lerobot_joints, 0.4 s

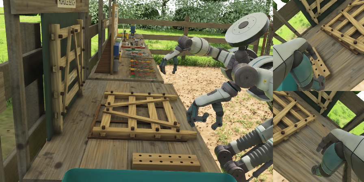R joints 144 100 -89 135 84 -72 27, 528 -424 159, -1 0 -100, 98 17 -1, 52, tips 21 22 153, 30 94 155, 5 94 155. L joints 113 109 -66 120 98 -60 3, 529 575 164, 1 0 -100, -99 17 -1, 40, tips 22 -16 145, 22 -99 146, 8 -54 93. Torso joints 271. Base. Camera 834 1540 588, -3 -96 -29, -100 2 5
{"right_j1.pos": 144.0, "right_j2.pos": 99.8, "right_j3.pos": -89.5, "right_j4.pos": 135.0, "right_j5.pos": 84.3, "right_j6.pos": -71.9, "right_j7.pos": 27.0, "right_grip.pos": 44, "right_thumb_x.pos": 21.3, "right_thumb_y.pos": 21.7, "right_thumb_z.pos": 153.3, "right_index_x.pos": 30.3, "right_index_y.pos": 94.0, "right_index_z.pos": 154.7, "right_middle_x.pos": 5.4, "right_middle_y.pos": 93.9, "right_middle_z.pos": 154.5, "left_j1.pos": 112.7, "left_j2.pos": 109.2, "left_j3.pos": -65.8, "left_j4.pos": 119.9, "left_j5.pos": 97.5, "left_j6.pos": -59.8, "left_j7.pos": 2.8, "left_grip.pos": 34, "left_thumb_x.pos": 21.9, "left_thumb_y.pos": -16.5, "left_thumb_z.pos": 144.6, "left_index_x.pos": 21.9, "left_index_y.pos": -99.4, "left_index_z.pos": 146.4, "left_middle_x.pos": 8.4, "left_middle_y.pos": -54.4, "left_middle_z.pos": 92.8, "t1.pos": 271.4, "forward.pos": 0.0, "left.pos": 0.0, "turn_left.pos": 0.0}

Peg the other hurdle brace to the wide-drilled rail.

{"done": true}
